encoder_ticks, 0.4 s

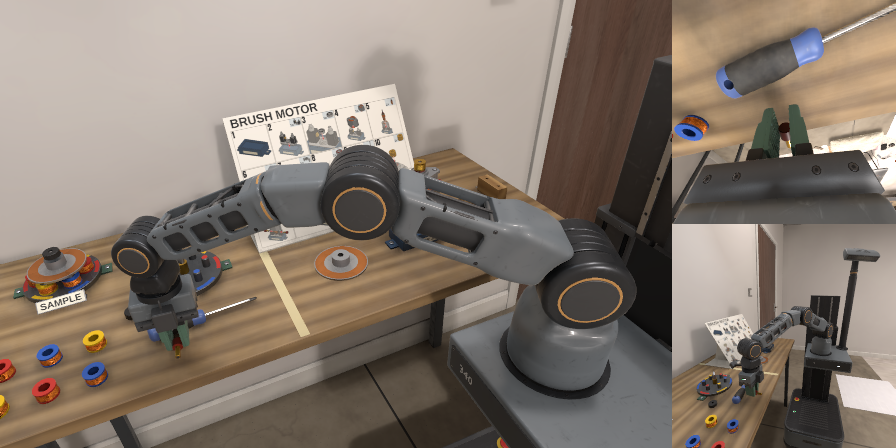R joints 28 60 52 0 68 -113, 602 -283 41, -1 1 -100, -100 8 1, 15. Torso joints 433. Base. Camera 524 360 634, -27 -79 -56, -93 36 -6
2363,2729,2645,2051,2826,762,15,433,0,0,2048

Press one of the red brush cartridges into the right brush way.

2335,2666,2700,2052,2836,788,0,433,0,0,2048
